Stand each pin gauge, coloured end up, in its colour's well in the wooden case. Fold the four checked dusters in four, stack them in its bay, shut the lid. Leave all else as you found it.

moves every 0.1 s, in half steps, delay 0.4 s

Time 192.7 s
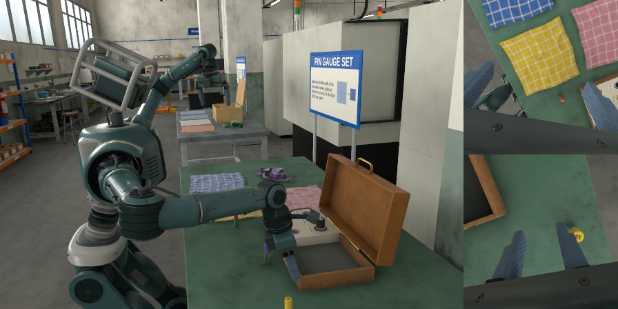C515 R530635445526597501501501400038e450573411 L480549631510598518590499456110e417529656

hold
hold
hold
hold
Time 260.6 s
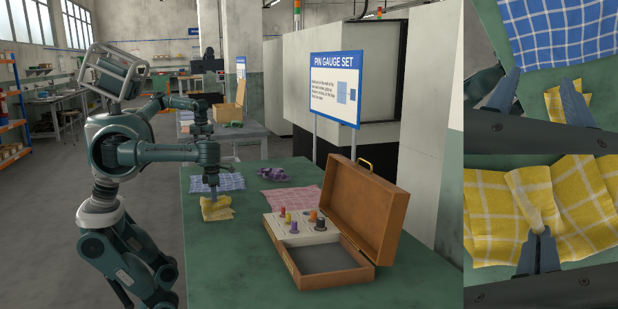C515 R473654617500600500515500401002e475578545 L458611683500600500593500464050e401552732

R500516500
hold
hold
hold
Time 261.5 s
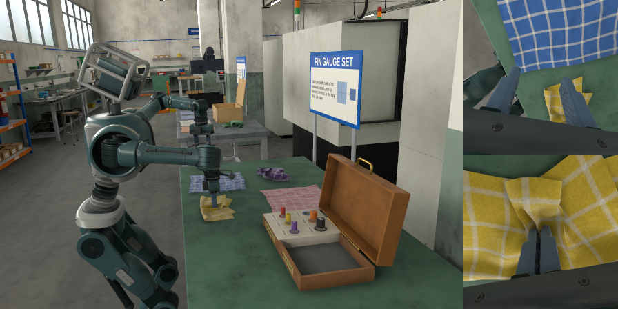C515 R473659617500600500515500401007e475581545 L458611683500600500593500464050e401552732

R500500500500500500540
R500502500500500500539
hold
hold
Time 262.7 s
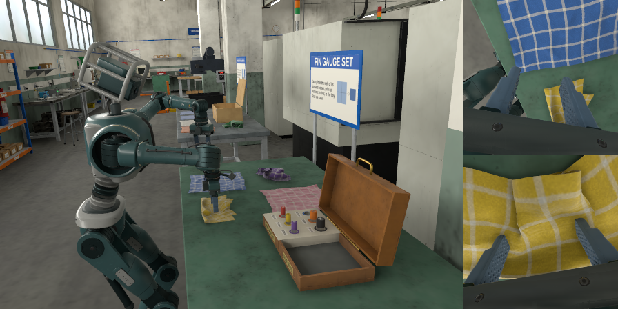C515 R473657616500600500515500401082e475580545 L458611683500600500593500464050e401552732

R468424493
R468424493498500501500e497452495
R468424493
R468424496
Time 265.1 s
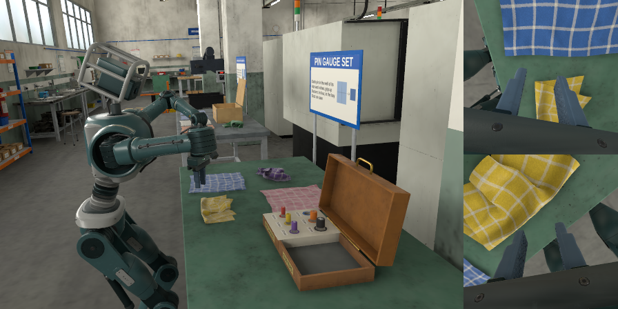C515 R461629603500600500454500411036e472563529 L457625667500600500599500484036e415550725

R507524478500536500500 L501528470499490498500
R506524477500534500500 L500528468500490500500
R506522477500534500500 L501528467500488500500e535500473
R506522477500534500500 L501528467499488498500
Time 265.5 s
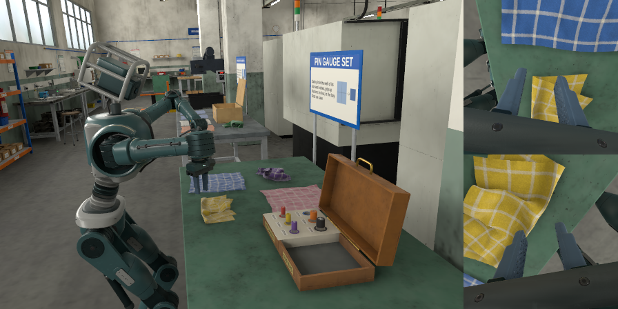C515 R462634598500600500433500426036e471565525 L457631660500600500600500493036e422550721

R507522478500536500500 L501528470499488498500
R507522478500536500500 L499528471500488500500
R508522477500534500500 L500528468500488500500
R506522477500534500500 L501528467500488500500
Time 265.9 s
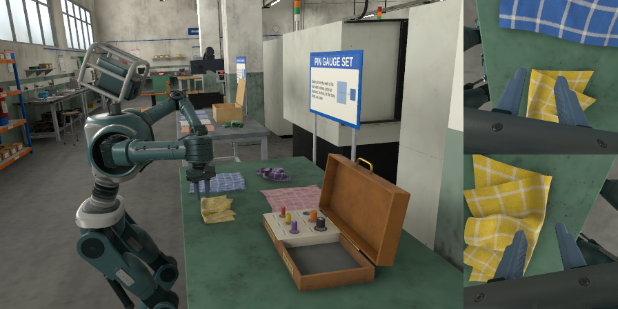C515 R464639593500600500416500445036e470568520 L457637653500600500600500501036e429551716

R506522477500536500500e492504481 L500528468500488500500
R505520479500532500500e492506486 L499526471499490498500
R505512487500520500500e495502489 L500516483
Re498506497 L501506494500498500500
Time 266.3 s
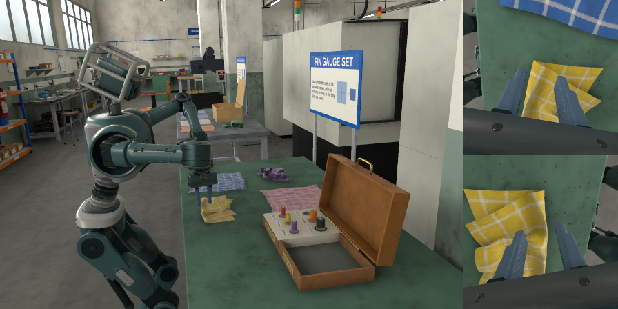C515 R465645587500600500404500472036e468571515 L457644646499600500599500511036e436554710

L500500500
hold
R500504500500500500503 L500504500500500500503
R502524503 L503522498
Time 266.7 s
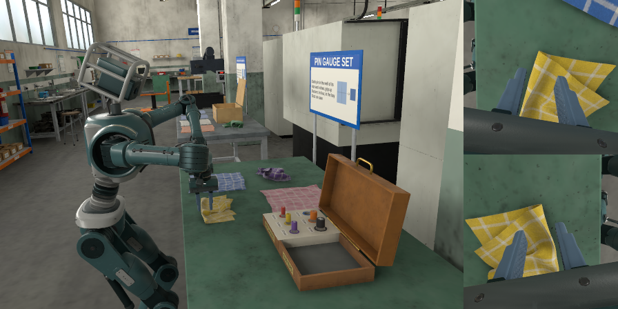C515 R466647585500600500401500484036e467572513 L457647643500600500599500515036e440556707

R503546505 L505542497
R505556507 L504554495
R503552505 L504550495e517526486
R502532503 L502532496e512512486
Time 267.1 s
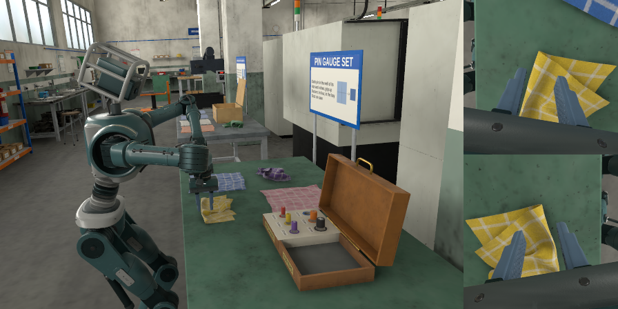C515 R466650585500600500401500484039e467573513 L457650642500600500599500515039e441557706

Le503504498
L500500500
hold
R500500500
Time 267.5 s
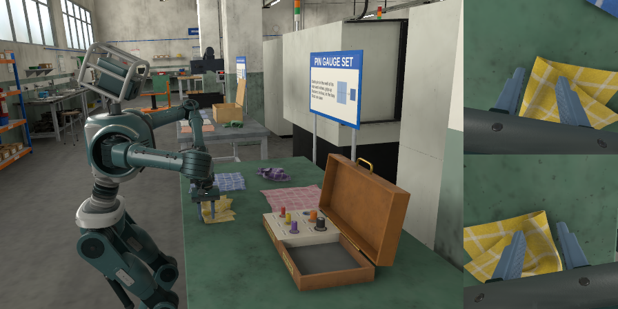C515 R466659586500600500401500484039e468579515 L458658642500600500599500515039e444562703

hold
L500500500
R500504500 L500502500
L500504500
R500506500 L500506500
L500506500
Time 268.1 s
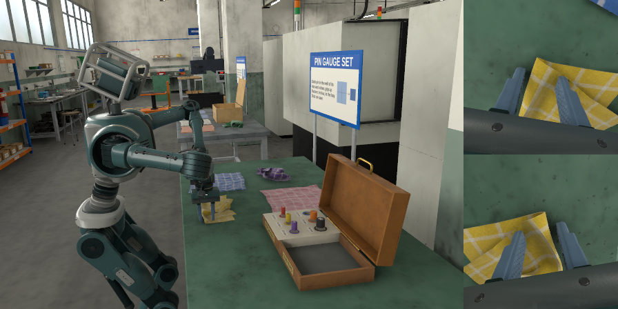C515 R466659586500600500401500484039e468579515 L458658642500600500599500515039e444562703

hold
L500506500500500500500
hold
hold
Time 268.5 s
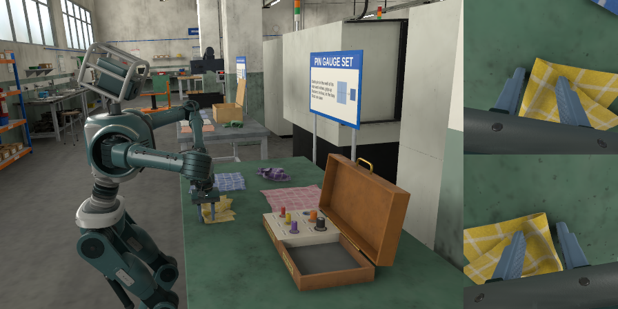C515 R466659586500600500401500484039e468579515 L458659642500600500599500515039e444563703

R500504500498500501461 L500506500500500500461
L500504500
hold
hold
L498504501500500503500
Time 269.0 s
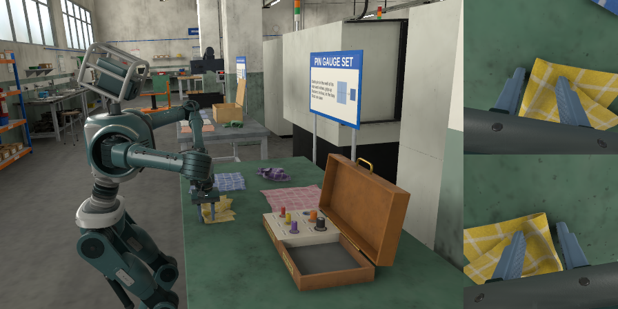C515 R466659586501600500401501484038e468579516 L458659641501600500599499515039e444563703

R500506500
L498506501
hold
R500504500
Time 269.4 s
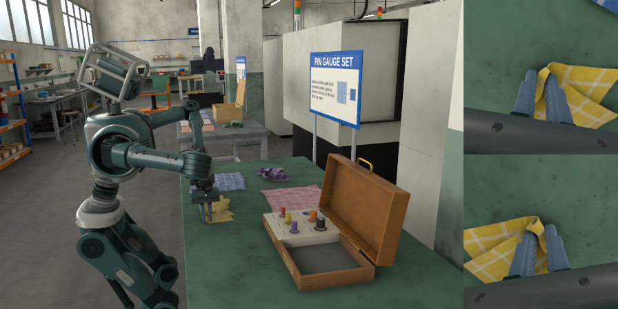C515 R466659586501600499401500484009e468579516 L458659641501600500599499515006e444563703

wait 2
R500498500 L498498501
R502492499501500502500 L500492503
R502486499 L501488502
R504482499 L504482502501500502500
R517470503 L517468503
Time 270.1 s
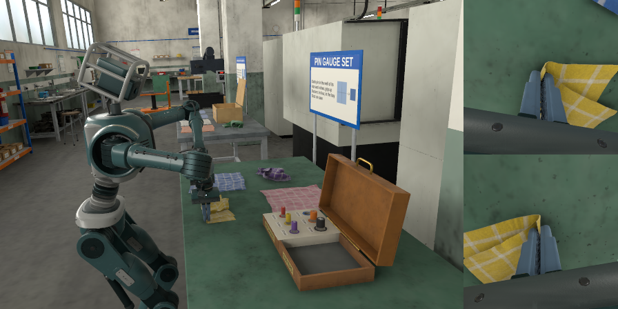C515 R466659586500600499401500484002e468579516 L458658641500600500599500515004e444563703

R529456504 L531456505
R536446506 L536448506
R536446506 L536446506
R538448505 L535446508
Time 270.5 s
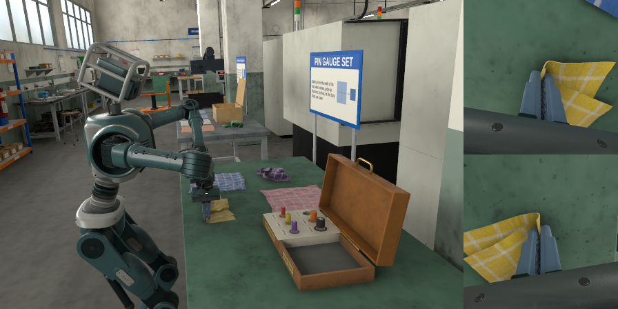C515 R468655586500600500401500484002e468577515 L459654642500600500599500515004e443560704

R538448505 L535448508
R537448504 L536448506
R535448505 L536450506e495476496
R539456507 L541456506e498480494
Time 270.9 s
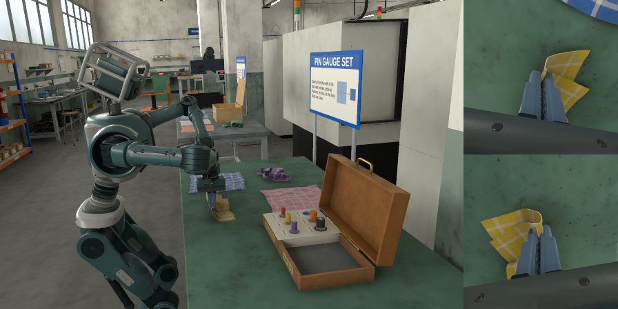C515 R475645587500600500401500484002e468572515 L466644643500600500599500515004e441555706

R542464507 L543464506e501488492
R546468507 L545468508e505494489
R546468507 L545466508e505492489
R545468508502500499500 L545468508
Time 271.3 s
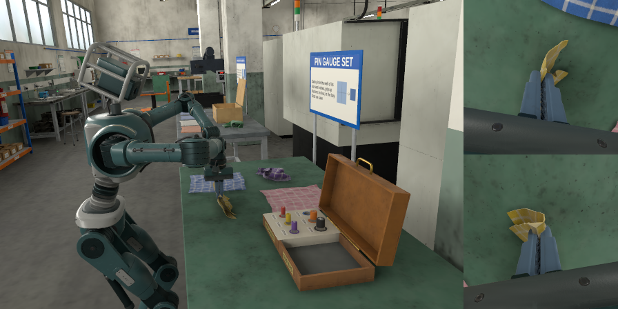C515 R483634588500600500401500484002e468567516 L474634644500600500599500515004e439551705

R545468508 L545468508
R546468507 L545468508
R542470507 L542470507500500500500
R527482503 L526482506
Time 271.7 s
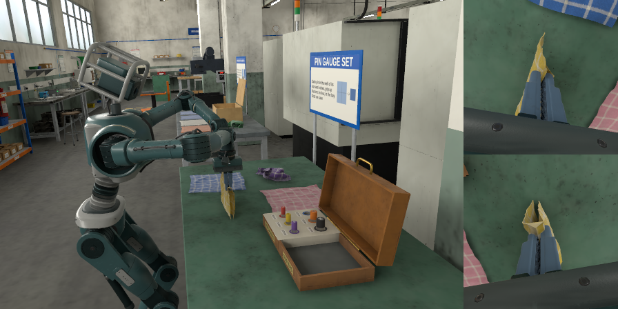C515 R492627589499600500401499484002e469564519 L483626646500600501599500515004e440549703

hold
hold
R500500500
hold
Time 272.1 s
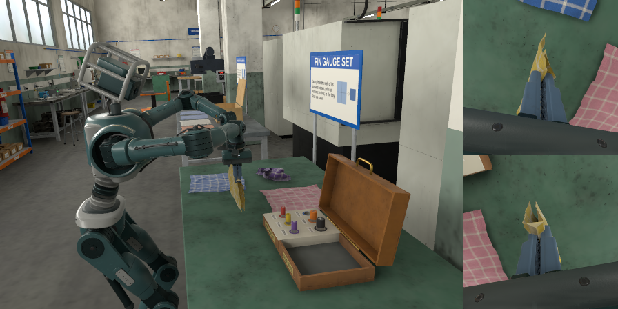C515 R501621591500600501401500484002e470562523 L492620647500600500599500515004e442549700

hold
L500500500
hold
hold
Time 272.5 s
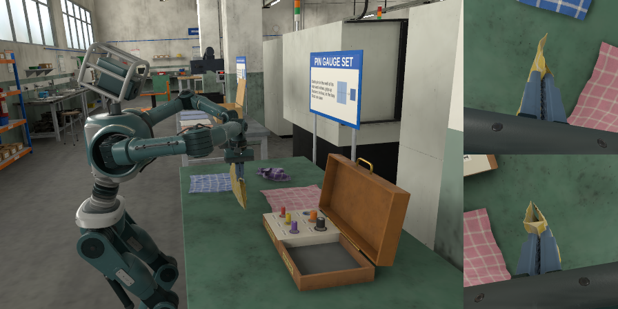C515 R502620591500600501401500484002e470562523 L493620648500600500599500515004e442549700

hold
hold
hold
hold
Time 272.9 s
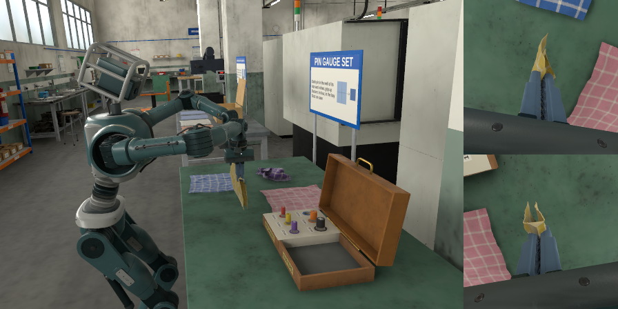C515 R502620591500600501401500484002e470562523 L493620648500600500599500515004e442549700

hold
hold
hold
hold
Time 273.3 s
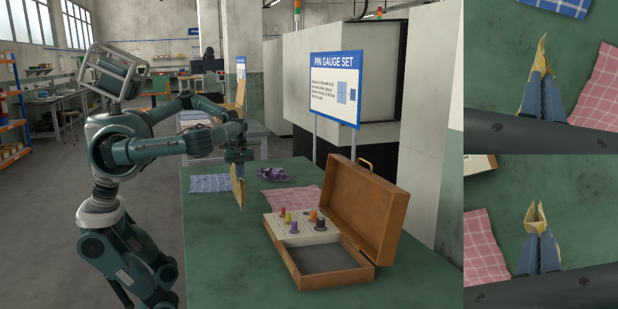C515 R502620591500600501401500484002e470562523 L493620648500600501599500515004e442549700

hold
hold
hold
hold
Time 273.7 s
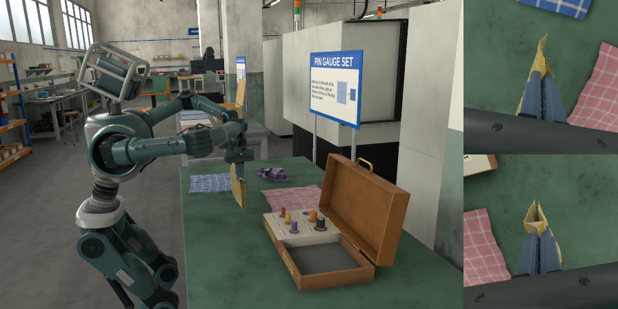C515 R502620591500600501401500484002e470562523 L493620647500600501599500515004e442549700

hold
hold
R492514499 L492516499
R483530497e499504496 L483532497498500501500
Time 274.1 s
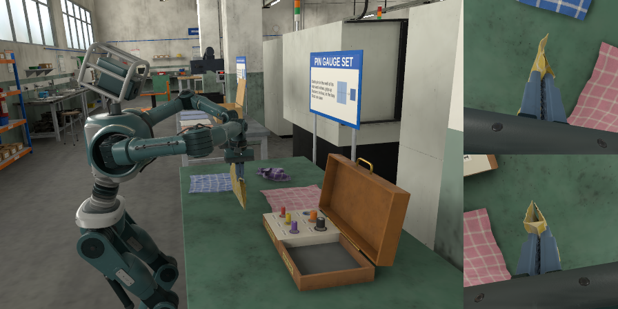C515 R502620591500600501401500484002e470562523 L493620647500600501599500515004e442549700

R478538496 L479538498
R478536496499500498500 L479536498
R475534496498500497500 L475534496500500497500
R471532493501500494500 L471530496501500494500
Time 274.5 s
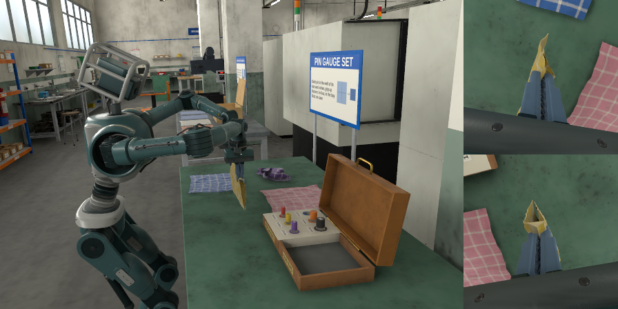C515 R500622591500600501401500484002e470563522 L492622647500600501599500515004e442550701

R468528493503500493500 L468528496501500492500
R467528494501500492500 L467528494501500492500e493496507
R467528494500500493500 L468528493501500492500
R469528495500500493500 L469526495501500492500
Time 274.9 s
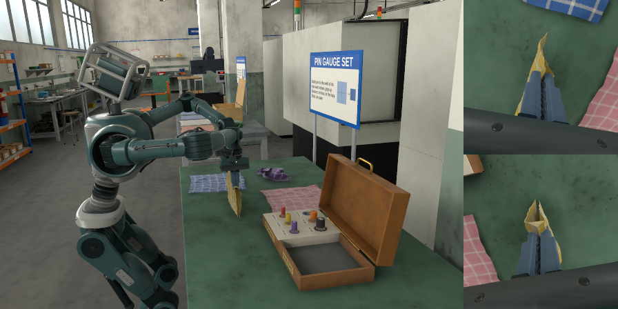C515 R495630590502600500401502484002e469565520 L487630647501600500599499515004e441552703

R472526495501500492500 L471526496501500492500
R472526495502500489500 L473526497502500489500
R474526494502500489500 L475526496502500489500
R475526496502500489500 L475524496502500489500
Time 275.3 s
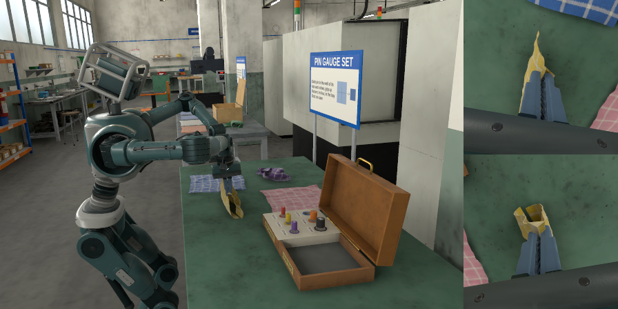C515 R488636589507600501402507484002e468567516 L480635645507600501599493515004e440552705

R475524496502500489500 L475524496502500489500
R475524496504500488500 L475524496502500486500
R474524494502500489500 L475526496502500486500
R474524494502500489500 L475524496502500489500
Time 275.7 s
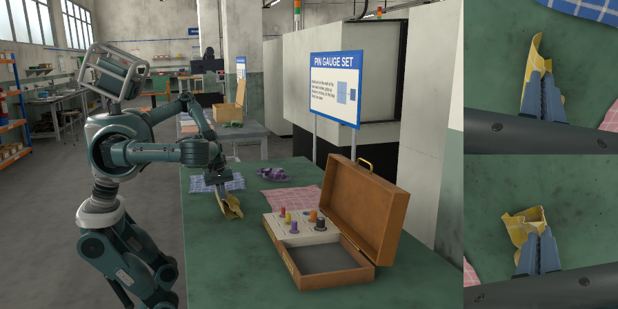C515 R483641588515599502402515484002e468570514 L474641645514599502598485515004e440552706

R475522496501500487500 L475522496502500489500
R473522497501500487500 L473522497502500489500
R473522497502500489500 L472520495504500488500e512512489
R474520494502500489500 L472520495504500488500e514516488
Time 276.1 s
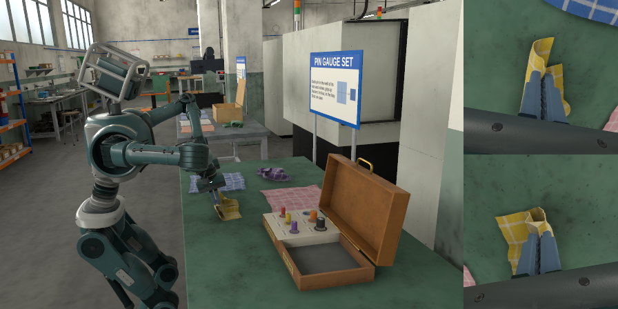C515 R477646587523597504404524484002e467573513 L468646644524597503596476515004e441555705

R474520494502500489500 L473522497504500488500e515520487
R472520495502500489500 L473520497502500489500
R469522495501500487500 L471520496502500489500
R469518495502500489500 L469518495502500489500
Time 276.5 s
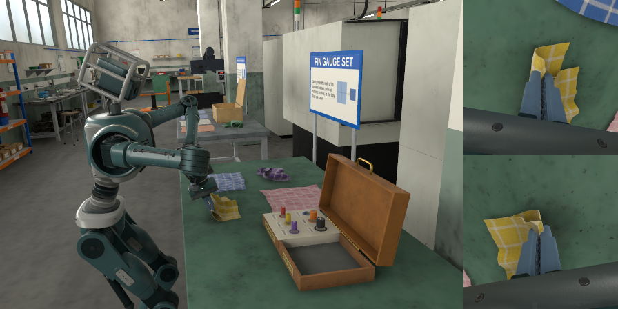C515 R471651586532595505407532484002e467577513 L463650643532595505594468514004e443558703

R481510497501500492500e504510509 L481510497501500492500
L492504499
hold
hold
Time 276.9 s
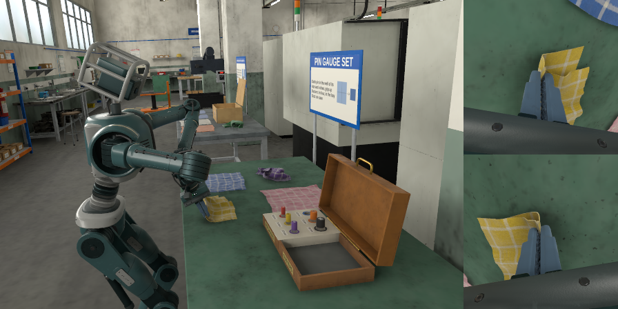C515 R465655585540592506410540485002e468582515 L456655642539592506591460514004e446564700

R500500500
hold
R500500500500500500513 L500500500500500500512
hold
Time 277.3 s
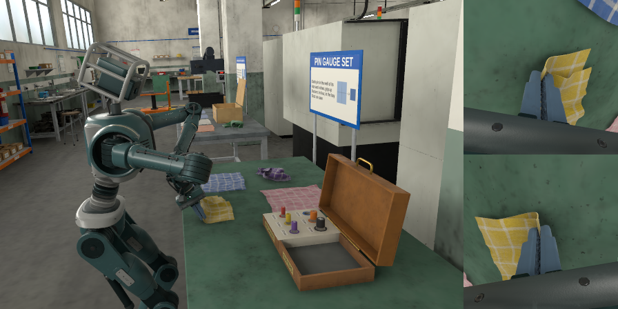C515 R464656585542590506411543485002e468582516 L455656642542591506590458514004e447565700

hold
hold
hold
hold
R494480499498502511500 L496482501497500510500
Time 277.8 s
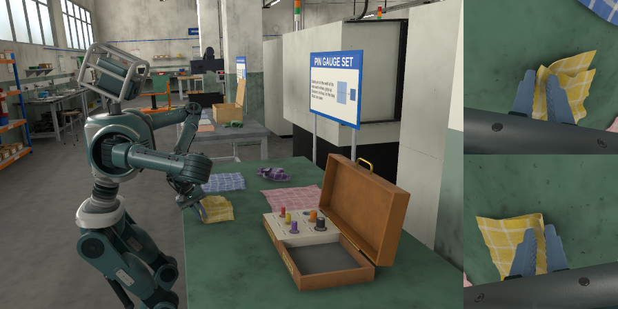C515 R464656585542591506411543485015e468582516 L455656642541591506590458514016e447565700

R489460498497502519500 L490462500497500519500
R486450498497500524500 L489450498496500522500
R485454496496500522500 L488454496496500522500e478450513
R490470497498500514500 L493472497498500514500
R496488501499500506500 L497490500
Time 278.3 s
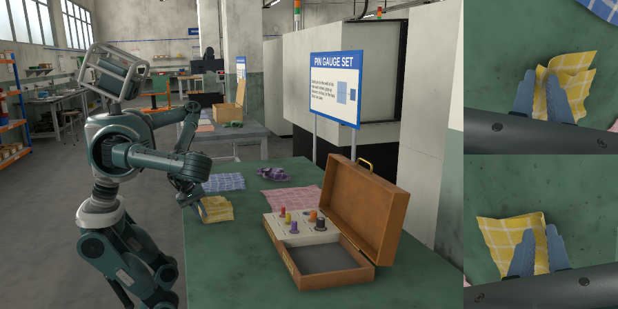C515 R463652585536593505408536485015e468579515 L454652642535593505592464514016e445561702

hold
hold
R500492510498486501540 L502490513500506503525
R499484520495470503540 L503478525502510506500
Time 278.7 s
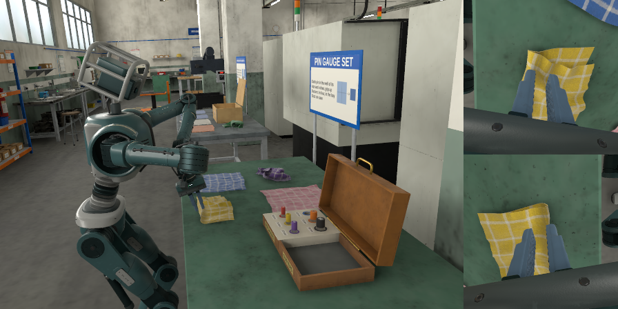C515 R460645584526597504405526485015e467573513 L452646641526597504595474515016e442554704

R500478524495464503540 L503472532500512507500
R500478524495464503540 L503472532500512507500
R499480523495466503540 L506472533500512507500e454492542
R500480524495466503540 L504474534502512506500e455506544
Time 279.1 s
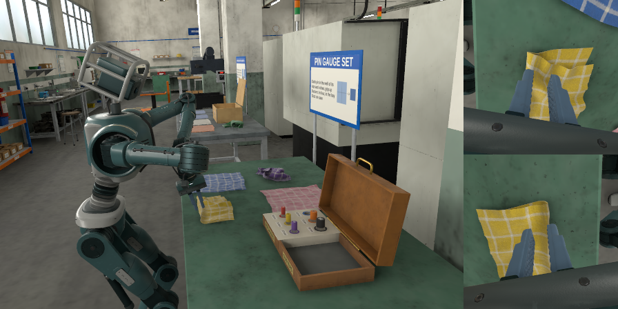C515 R460644586524597505406524475027e468572514 L452643644524597503596476511029e438552707

R500478524495464503540 L504474534502510506500e457508540
R499478523495464503540 L503472532502510506500e459496531
R499478523495466503538 L505472531502512506500e461492525
R499478523493466505500 L503474532500512507500e460494523
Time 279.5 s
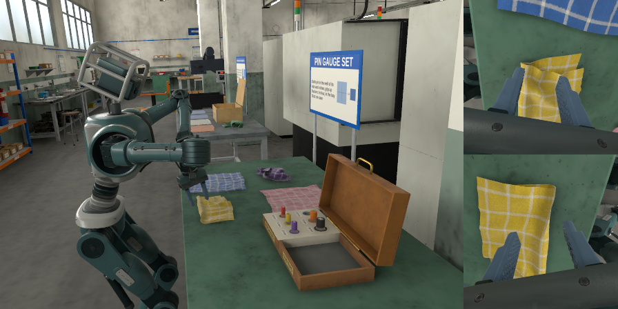C515 R460639591520598507415520451063e469568517 L453637651520598501598480502041e429550716

R499478523493464505500 L504474534500512507500
R499480523495464503500e504480519 L504472534500512507500
R499480523495464503500 L503472532502512506500
R499478523495466503500 L505472531502512506500
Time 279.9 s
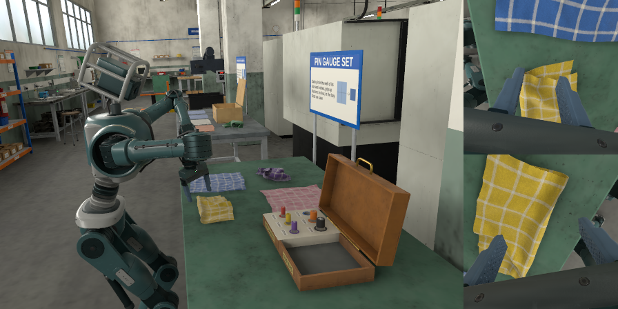C515 R460635596515599507430516430099e470564521 L454632657516599500599484494041e420549722

R499478523495466503500 L505474531502512506500
R499478523495464503500 L503472532500512507500
R499480523495464503500 L504472534500510507500
R500480522495466503500 L504472534502510506500
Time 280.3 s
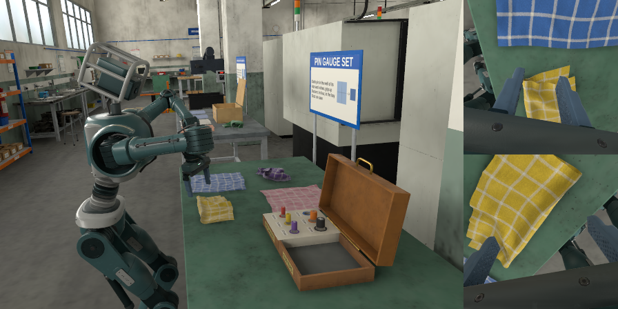C515 R460630601510599507451511414110e471561526 L455626664511599500598489485041e413549727

R500478522495466503500 L503474532502512506500
R500478522495466503500 L503474532502512506500
R499478523495464503500 L506472533499512506500
R499480523495464503500 L506472533499512506500
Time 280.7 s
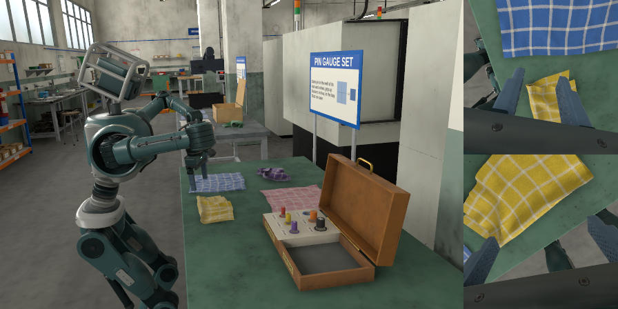C515 R460626606506600505474507404110e472559531 L456620671507600500597493477041e407550729

R499478523493466505500 L503472532502512506500
R499480520495468503500 L502474530502510506500
R499488513497480502500 L503484518501506504500
R501496504498492501500 L502496506
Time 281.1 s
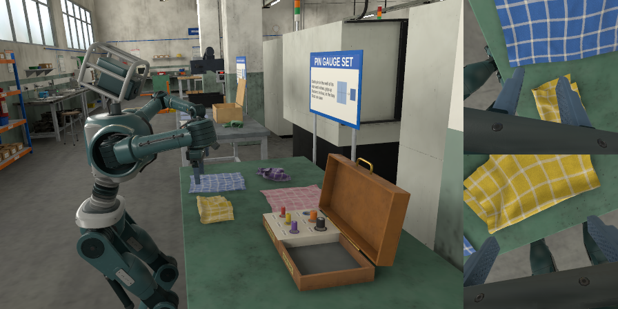C515 R460621611502600503500503400110e473558536 L457614678503600499595497468041e403551731

hold
hold
R515540504502502499484e503512500
R532578507
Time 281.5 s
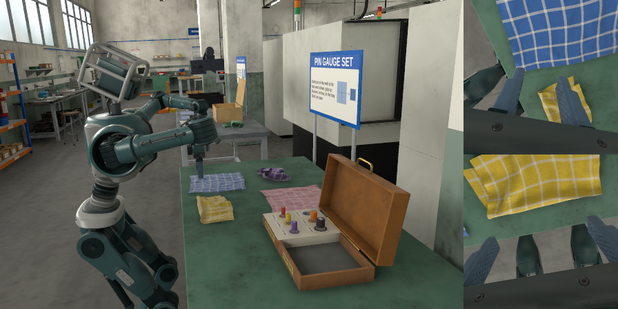C515 R460618614499600500516500401110e473557540 L458610682500600500593500463041e401551732

R537596508 L500500500
R537594508
R536592509
R536590509
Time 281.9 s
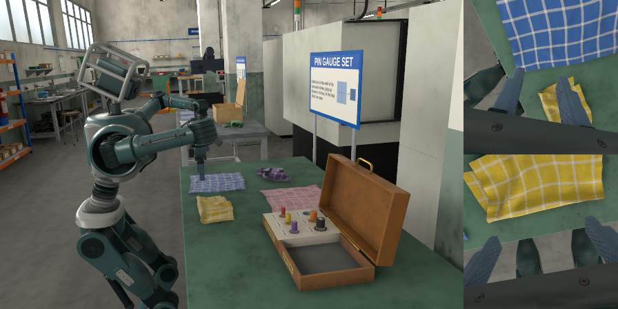C515 R463626614500600500515500401095e474560541 L458611682500600500593500463041e401551732

R523574506
R508556501
R500546500
R500542500
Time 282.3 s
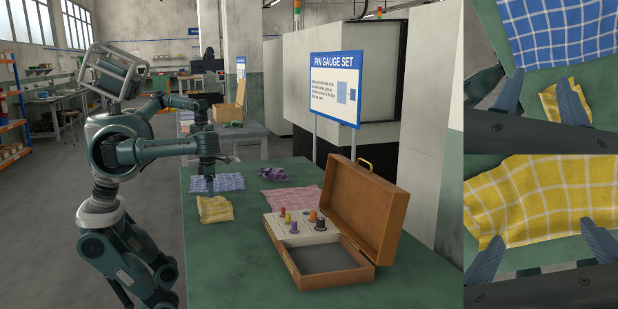C515 R472648616500600500515500401094e475572544 L458610682500600500593500463041e401551732

R501526502
R500510500
hold
hold
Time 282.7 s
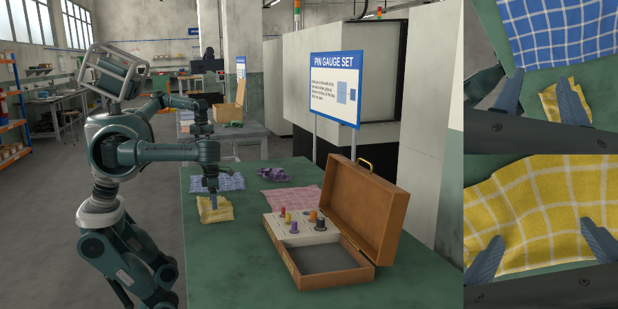C515 R472658616500600500515500401094e475578545 L458610682500600500593500463041e401551732

hold
R500502500
R500504500
R500508500
R500508500
R500508500
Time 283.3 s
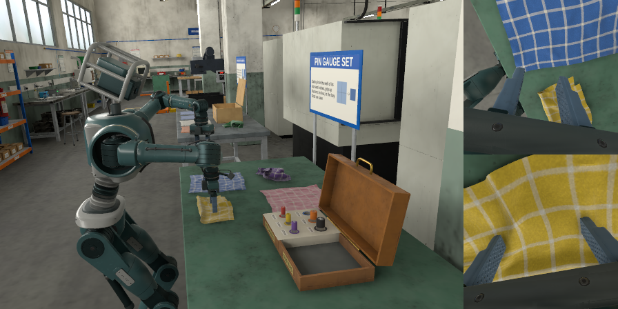C515 R472658616500600500515500401094e475579545 L458611682500600500593500464041e401551732

R500508500
hold
hold
hold
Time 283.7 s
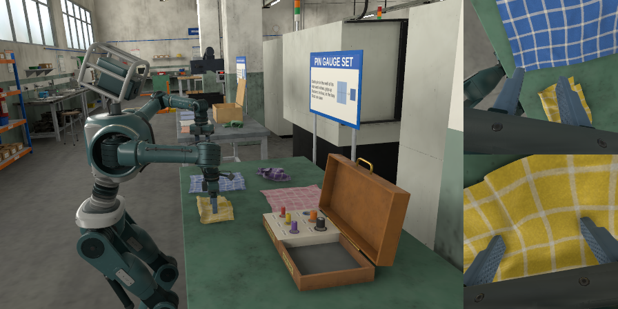C515 R472659616500600500515500401094e475579546 L458610682500600500593500464041e401551732

R500506500502500499490
R500506500502500499490
R500506500501500502490
R498506501501500502490
R498506501501500502490
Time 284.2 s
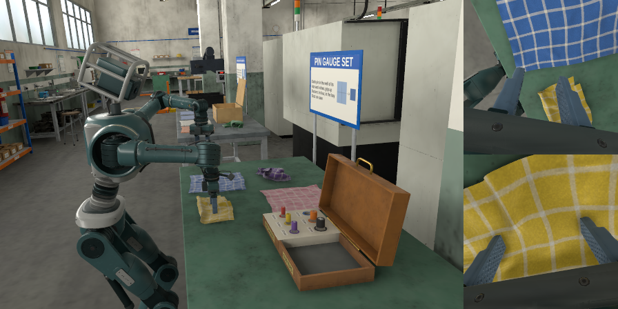C515 R472659616501600500515500401089e475579546 L458611682500600500593500463041e401551732

R497506500501500502490
R497508500501500502490
R498508501502500499490
R498506501502500499490
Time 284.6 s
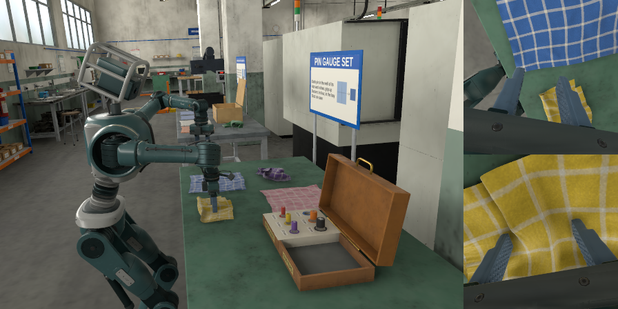C515 R472659616500600500515500401070e475579546 L458610682500600500593500464041e401551732

R497506500501500502490
R499506498501500502490
R500508500501500502490
R500508500500500500490
